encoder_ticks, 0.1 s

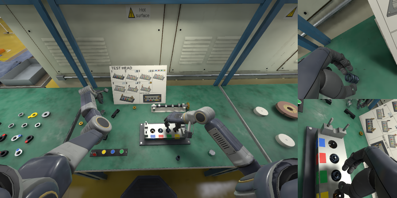R joints 74 39 -94 106 58 -67 -31, 416 -143 97, 0 0 -100, 54 84 0, 24, tips 16 28 124, 23 66 125, 6 67 125, -10 43 56, -22 41 51. L joints 4 54 46 33 -25 -44 -17, 690 373 36, 0 0 -100, -96 -26 0, 28, tips 15 -25 125, 24 -68 126, 6 -67 126, -10 -40 66, -21 -39 59. Torso joints 651. Base. Camera 113 -1 710, 66 -1 -76, -2 -100 0
2893,2491,982,3248,2707,1284,1692,24,16,28,124,23,66,125,6,67,125,-10,43,56,-22,41,51,2090,2661,2568,2428,1759,1553,1852,28,15,-25,125,24,-68,126,6,-67,126,-10,-40,66,-21,-39,59,651,0,0,2048

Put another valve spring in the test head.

2946,2523,1021,3312,2734,1230,1738,37,16,21,124,23,72,125,6,73,125,-10,42,59,-21,39,56,2091,2661,2568,2426,1758,1554,1851,18,15,-29,124,23,-65,125,6,-65,125,-10,-40,65,-21,-39,59,651,0,0,2048
